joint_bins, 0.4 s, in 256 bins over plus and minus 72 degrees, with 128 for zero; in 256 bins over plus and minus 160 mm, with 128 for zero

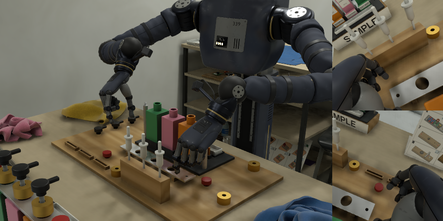R joints 60 36 -61 105 39 -76 78, 597 -89 913, 6 34 -94, 98 -18 0, 38, tips 15 11 125, 15 84 126, 6 44 74, -10 40 66, -21 39 60. L joints 63 43 -66 86 59 -57 35, 649 191 863, -3 -17 -99, -98 18 0, 37, tips 15 -12 124, 15 -83 125, 6 -44 74, -10 -40 66, -21 -39 59. Torso joints 647. Base. Camera 1445 732 1371, -74 -57 -35, -61 79 0

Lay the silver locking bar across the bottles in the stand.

123 122 122 121 119 136 131 91 128 128 128 128 128 128 128 128 128 128 128 128 128 128 128 127 128 128 127 128 129 128 90 128 131 128 128 126 128 128 128 129 128 128 129 128 128 128 127 128 128 128
